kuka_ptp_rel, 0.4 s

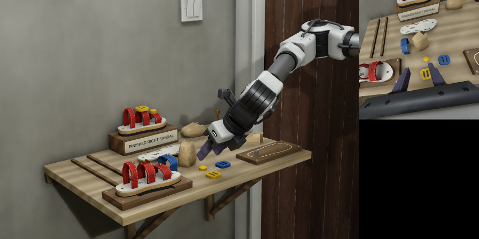R joints -12 97 -104 113 -129 91 114, 563 459 908, 65 18 -73, 26 -97 -1, 47. Torso joints 652. Base. Camera -479 1044 1328, 87 -42 -27, -44 -90 -3

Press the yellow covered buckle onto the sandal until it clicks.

PTP_REL {A1 0.41, A2 -1.28, A3 -1.84, A4 0.36, A5 -2.00, A6 -0.70, A7 1.01}
